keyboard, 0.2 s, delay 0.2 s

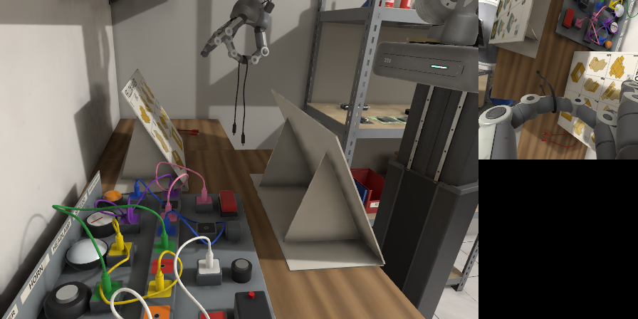R 7 81 952, -19 94 -30, -89 -29 -36, 0, tips 0 -16 158, 30 109 170, 0 3 160, -30 98 175. Base. Camera 1267, 2 38 93, 100 -6 0

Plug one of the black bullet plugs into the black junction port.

> a7 f9 w14 k1 e9 l2
